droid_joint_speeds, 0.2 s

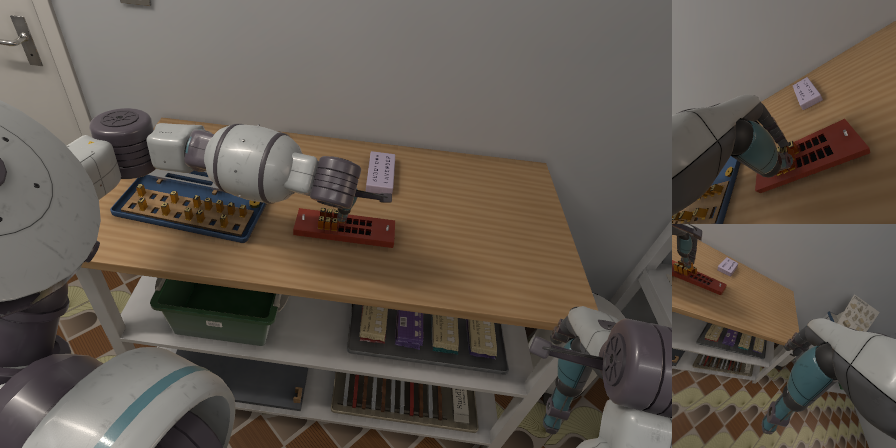R joints 15 65 64 123 81 -100 10, 469 -596 237, 0 0 -100, 100 0 0, 119, tips 21 -13 152, 30 130 154, 6 130 155. L joints 120 13 -86 98 41 -105 102, 786 -117 89, 14 4 -99, -90 -41 -15, 0, tips 21 -44 153, 24 -74 155, 9 -55 79. Torso joints 303. Base. Camera 20 -418 831, 67 27 -69, 43 -90 6

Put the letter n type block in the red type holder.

[0.00, 0.00, 0.00, 0.00, 0.00, 0.00, 0.00, 0.00, 0.000, 0.000, 0.000, 0.000, 0.000, 0.000, 0.000, 0.000, 0.000, -0.03, 0.00, -0.07, 0.05, -0.14, -0.01, 0.10, 1.00, 0.000, 0.000, 0.000, 0.000, 0.000, 0.000, 0.000, 0.000, 0.000, 0.000, 0.000, 0.000, 0.00]
